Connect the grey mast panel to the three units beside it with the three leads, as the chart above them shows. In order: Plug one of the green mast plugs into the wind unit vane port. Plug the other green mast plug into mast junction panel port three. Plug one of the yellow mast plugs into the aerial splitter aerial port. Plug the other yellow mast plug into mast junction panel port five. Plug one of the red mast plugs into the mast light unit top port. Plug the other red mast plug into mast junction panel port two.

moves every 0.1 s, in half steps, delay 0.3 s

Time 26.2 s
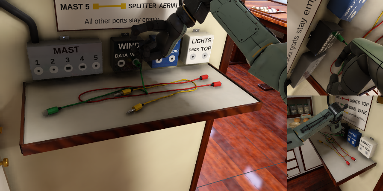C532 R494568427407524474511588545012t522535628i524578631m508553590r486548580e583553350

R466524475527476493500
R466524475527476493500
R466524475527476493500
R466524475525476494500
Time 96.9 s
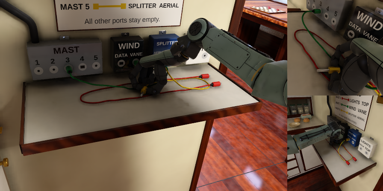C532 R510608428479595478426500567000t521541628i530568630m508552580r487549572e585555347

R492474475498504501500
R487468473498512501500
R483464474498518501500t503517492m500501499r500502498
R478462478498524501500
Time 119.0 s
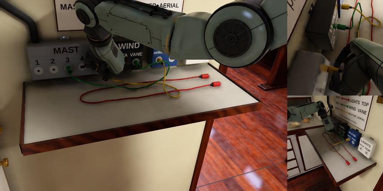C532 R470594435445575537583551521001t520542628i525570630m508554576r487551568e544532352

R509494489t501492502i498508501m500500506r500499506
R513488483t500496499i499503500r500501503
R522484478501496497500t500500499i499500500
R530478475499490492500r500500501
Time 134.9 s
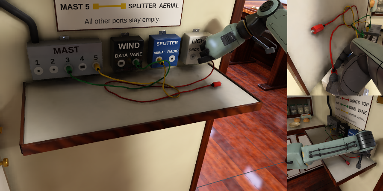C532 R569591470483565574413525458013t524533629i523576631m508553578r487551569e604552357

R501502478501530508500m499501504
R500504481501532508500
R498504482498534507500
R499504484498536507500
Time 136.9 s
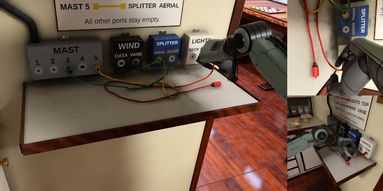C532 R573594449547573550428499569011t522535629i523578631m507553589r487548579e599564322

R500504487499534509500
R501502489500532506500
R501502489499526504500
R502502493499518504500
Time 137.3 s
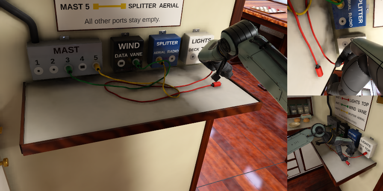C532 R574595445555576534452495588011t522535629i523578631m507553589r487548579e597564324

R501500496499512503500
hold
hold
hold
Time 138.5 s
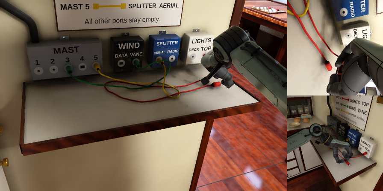C532 R576601439555579527462495592011t522535629i523578631m507553589r487548579e597564321

R494516513
R497520503
R498518501
R500514500
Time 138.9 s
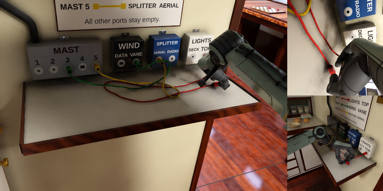C532 R574604444556579527462495592011t522535629i523578631m507553589r487548579e595563325

hold
Rt501500500
hold
Rt502499500
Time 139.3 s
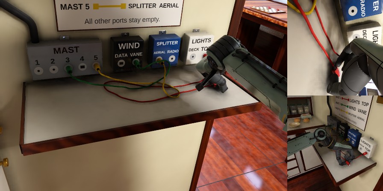C532 R574607444555579527462495592011t521535628i523578631m507553589r487548579e595563325

Rt501500501i500498500
Rt501504500i500495500
hold
Ri501495500
Ri501495500
Rt501502501i501495500
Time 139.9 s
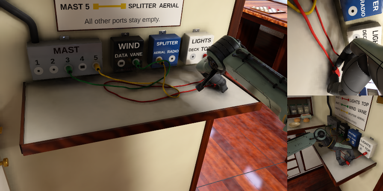C532 R574607444555579527462495592007t522538628i524575631m507553589r487548579e596563325

Ri500495500
Rt500498500i500499500
Rt501505498i501493497m500500499r500500499
Rt502512494i503487493m501500496r500500497
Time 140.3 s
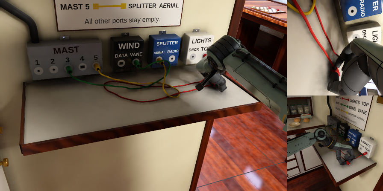C532 R574606444555579528462495592004t522540629i524572631m507553589r487548579e595563325

Rt502517492i503483491r500500496
Rm500500496
Rt502516492i503483491m500500496r500500497
R501502497m500500496r500500497
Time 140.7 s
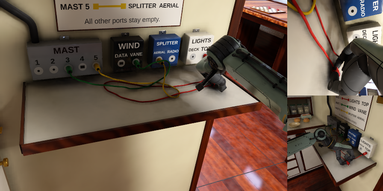C532 R574607444555579527462495592002t522540628i524571630m508553586r487548577e596563325

R501500496t502516492m500500496r500500497
R502500493i495486492m500500496r500501497
R502490489i493488493r500501497
R499474484499498498500t505515493m500500497r500501497
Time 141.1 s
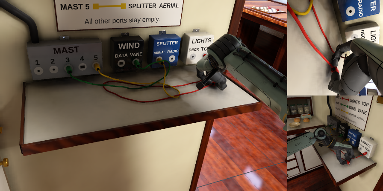C532 R574605444555579528462494592000t520542627i534567630m508553581r487548573e596563325

R493456479499494498500t505514494m500501497r500501497
R482446472499490496500t505510496i497488493
R468442469499486496500t504508497i498490495m500501498r500501498
R451444466499480496500t504510496i499488494r500502499
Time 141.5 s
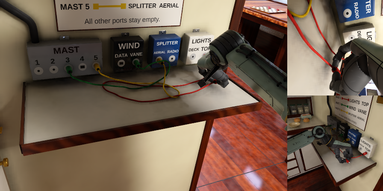C532 R573600441555579528460495591000t519542627i528570631m508553577r487550569e597564323

R437452464496474495500t503513494i501486492
R426468462496470493500t503515493i502485491
R418480462496468493500t503517492i503483490
R414488464496466493500t504519490i504482489
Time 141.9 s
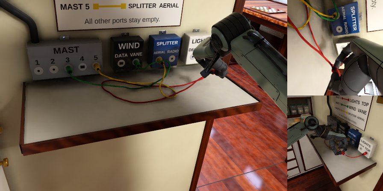C532 R563588434552577536446497584003t521540629i524570632m508554575r487552567e596564320

R413492466496466493500
R413496466496466493500
R410496465496464493500
R410494465496464493500
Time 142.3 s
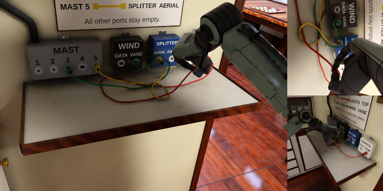C532 R544584427546575547427503568002t521540629i524570632m508554575r487552567e594564319

R413494466496464495500
R413496468496466495500
R414498470496466495500
R416500471496466495500
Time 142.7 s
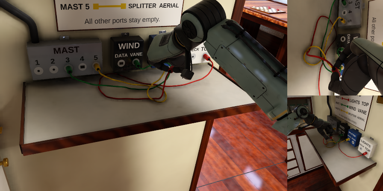C532 R524583419537574556411510546003t521540629i524570632m508554575r487552567e590563321

R418500475496468495500
R418502477496470495500
R417502480496470495500
R417504480496468495500
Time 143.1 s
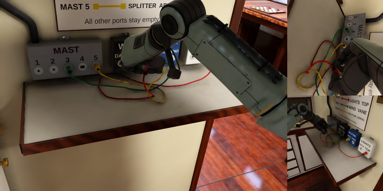C532 R505583413526574562404515522003t521540629i524570632m508554575r487552567e583561324

R420504481496468495500
R421502478496468495500
R421502480496470495500
R421504485497472497500
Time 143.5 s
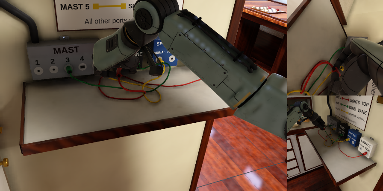C532 R483584408513574566402521495003t521540629i524570632m508554575r487552567e573558329

R422506493497476497500
R425510504497482497500
R430512513497486499500
R433514521498490501500t503519490
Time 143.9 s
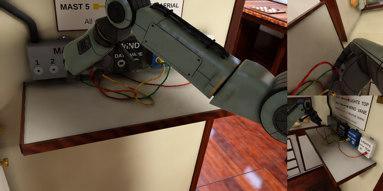C532 R467585406504575566406525478003t521540629i524570632m508554575r487552567e562552334

R435514526500492500500
R441516531500494500500
R450518532499494503500
R464518531499496503500
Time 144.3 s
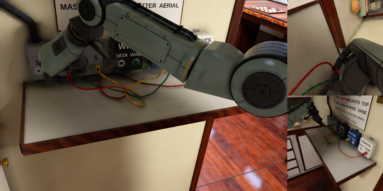C532 R452588410500576565408527470002t520541629i524570632m508554575r487552567e550543340

R477516531
R487512525
R495508516
Rt503517492i504483490
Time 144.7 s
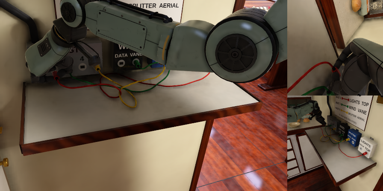C532 R443592416499576565409527467002t520541629i524570632m508554575r487552567e542533347

R501502502t503512494i503487492r500500499
Rt502509496i502490495
hold
hold
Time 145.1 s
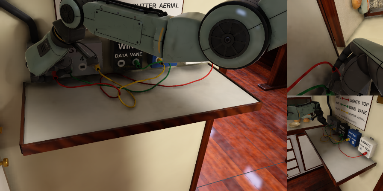C532 R442593418498576565409526467003t520540629i524570632m508554575r487552567e541531348

Rr500500501
hold
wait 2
R499500503499502503500
R497500505498504507500
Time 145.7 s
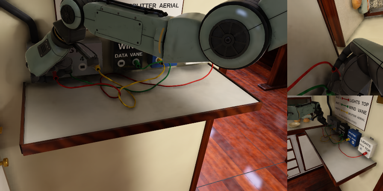C532 R442593419498576565409526467003t520540629i524570632m508554575r487552567e541531348

R497500510496508512500
R496500512492510515500
R495500516496508512500
R494500519498504507500
R492500515
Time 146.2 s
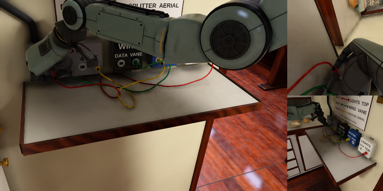C532 R441593420496577563406519471003t520540629i524570632m508554575r487552567e542531349

R494500513
R497498510
R498498507t501510495i502489494
Rt501512495i502488493m500500501
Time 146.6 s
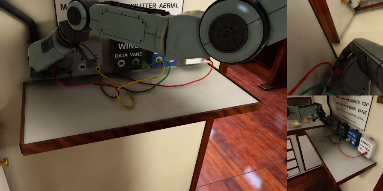C532 R440594423494578562405514473003t520540629i524570632m508554575r487552567e540528352

Rt502514494i503486492
Rt502516493i503484491
Rt502517492i503483490
Rt502519491i503482489
